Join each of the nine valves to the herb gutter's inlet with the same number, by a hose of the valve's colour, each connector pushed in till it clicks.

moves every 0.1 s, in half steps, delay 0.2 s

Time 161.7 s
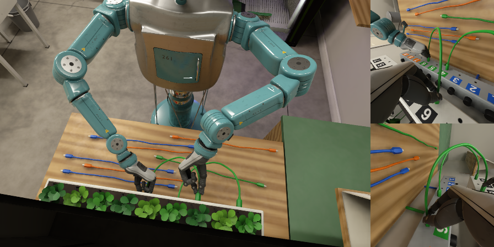C564 R474708278492565424599500489000t517537625i517554626m507545563e415640364 L519668278522556420586450489000t517465626i516448626m506455563e587621349

R498500500500500500500t498493500m500499508 L498500502t498505499i499491499m500501505e500492502
R502496508t498493500i498507499 L497496510t498506499i499491499m500500502e500492502
R503486516t499496500 L493488518i499495500m500500502
R501476524t500499500i500501500m500500501 L493478524t500501500i500498500m500500502
R497478542500502500500 L501478542i500500501m500500502
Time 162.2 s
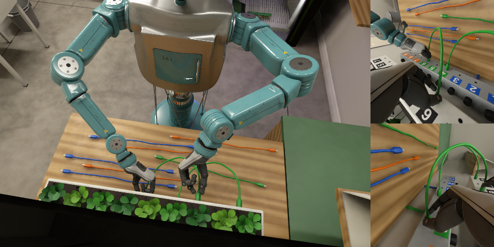C564 R474708279492565424599499489006t515532624i516562625m507544573e414639364 L519668278522556420586450489006t515468624i516439625m506457571e588619349

R494486564498504502500i500499500e457482523 L510484560i500501500m500499502
R495492584i500499500e452488527 L515490577
R500496598e446494533 L517494587500500500500
R504498606e450500533 L518496591
R507500610e458504531 L518498591
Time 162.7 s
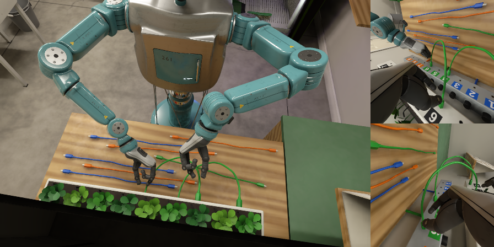C564 R473703292490564424599500487008t515531624i515563625m507543574e405634369 L520663291522556420586450489008t515470624i515437625m506456574e594616353

R509502612e466506526 L518500591
R506502608502502500500 L515504589500496500500
R490508599502510498500 L511520581496488502500
R471512586502520498500 L504540570494478506500
R458516561502528498500 L497556548493470510500e468512474
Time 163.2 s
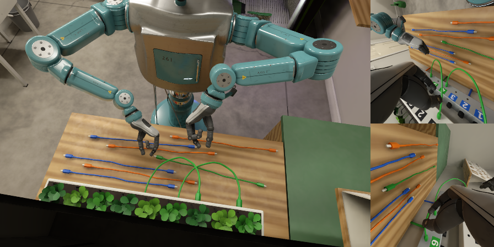C564 R474703321489564424599500486007t515531624i516563625m507543574e394636377 L525663315523555420586450490008t515469624i515437625m506456574e603613360

R450518535502532498500 L494562528491466511500e450516463
R447520519502534498500 L491564515489466513500
R445520511504534498500e487518517 L489564509489466513500
R444518509502534498500e489514515 L488564507489464513500
R444518509502534498500 L488564505489464513500
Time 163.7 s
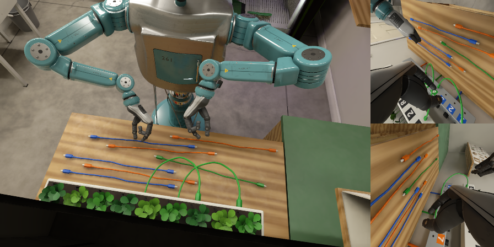C564 R463707336473565429593498462007t515531624i516563625m507543574e387645384 L525677327538551423589458516008t515469624i515437625m506456574e594617353

R444520509502534498500 L488566503489466513500
R444518505502534498500 L488564501489466513500
R444518505502532500500 L490564501489466513500
R444518505502532498500e493510514 L490564501489466511500
R444518505502534498500e493508512 L490564499491466511500
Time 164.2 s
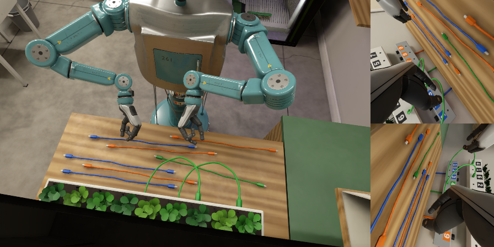C564 R447712338455568442577497436007t515531624i516563625m507543574e384649388 L522693328556549433583471548008t515469624i515437625m506456574e576633344

R442518505502534498500e495510512 L488564497491466513500
R442518505502534498500e493510512 L490564495489466513500
R442518503502534498500 L490564495489466511500
R442518501502534498500 L490564495489466511500
R442520499502532498500 L489562491489466513500e461558518
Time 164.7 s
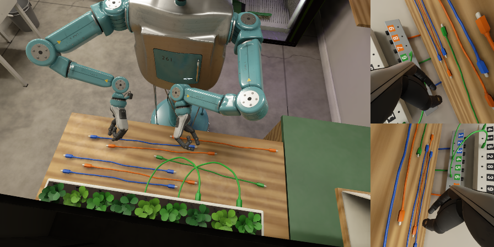C564 R432717341441570459554497416007t515531624i516563625m507543574e382652392 L520710328569550448566485574008t515469624i515437625m506456574e563651343

R443520485502532498500 L487562477489466513500e465550518
R442522467502530498500 L485560457491470511500e467544518
R454520439502522500500 L486544431492480508500e475524512
R469516414502512500500 L487524411496490504500
R482512405 L486510403
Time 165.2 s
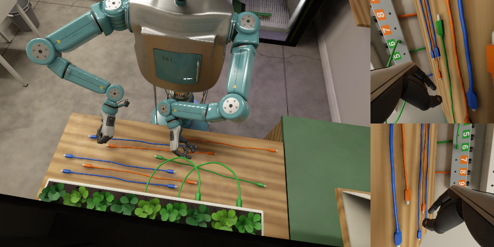C564 R415723337433572481525498403007t515531624i516563625m507543574e381654393 L517728322578554468538500592008t515469624i515437625m506456574e551667348

R489512411e528498462 L486506409
R492508428e524496468 L490500426500502502500
R495504450 L493500448
R498502474 L498498474
L500500492
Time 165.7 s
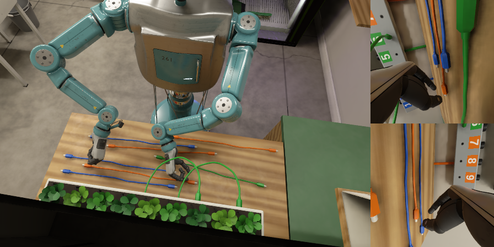C564 R410726317432572484522499402007t515531624i516563625m507543574e387653386 L514731302578554470535501594008t515469624i515437625m506456574e547667349

L500498498
hold
hold
R500508500498504504500 L500500500498504500500
R502520498498510508500 L500504502498508500500
R506534496497512514500 L500512502500512500500
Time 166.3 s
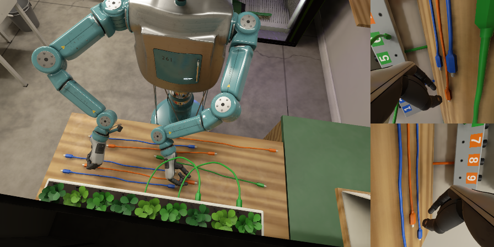C564 R410726313432572484522498402007t515531624i516563625m507543574e389654384 L514731298578555469536501593008t515469624i515437625m506456574e547666349

R506540496495512522500 L498518502500512500500
R506540498495508524500 L498524502
R504534500495504522500 L500528502
R502528500497500516500 L500526500
R502522500e519512491 L498522500
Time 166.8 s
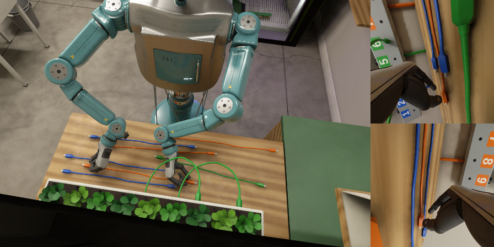C564 R411734313421561488513498401007t515531624i516563625m507543574e397662378 L513734298575554463543502590008t515469624i515437625m506456574e548668349

R500514500500500504500 L500512500
hold
Rt501501500 L500502500
hold
Rt502503500i500498500 Lt500498500i500502500
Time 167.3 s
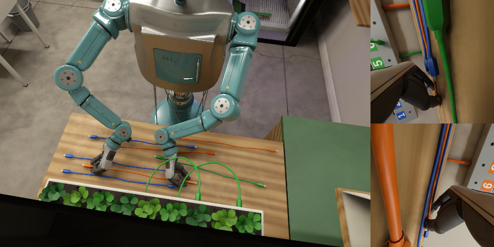C564 R411738313417554488513498401008t514530624i515563625m507543574e402665376 L513738299575554463543502590008t515469624i515437625m506456574e547671351

Rt501506500i500496500 L500502500t500496500i500504500
hold
Rt501506500i500495500 Lt501496500i501505500
Rt501506500i501494500 L500504500t501496500i501505500
R498504502t501506500i501494500 Lt501496500i501506500
Rt501503499i501496499 Lt501495500i501507500
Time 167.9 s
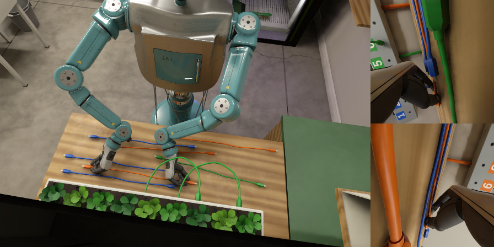C564 R411738313417554487513498401001t514536625i515560626m507543574e402665376 L513738299575554463543502590003t514466624i516440626m506456574e547671351

R498500500502500498500t502509497i502489497m500500499 L502500500t501498499i501505498
R498496500t502513496i503484495m500500497 L502496500t501492498i502511497m500500498
R498492500502500498500t502514496i503483495 L502490500t502487496i503516494m500500497
R498484500t501512496i502487495m500500497 L500484500t501489497i502512496e504484492
R498478500t501509497i501491497m500500497 L500478500t500493498i501508497m500500497e506482492
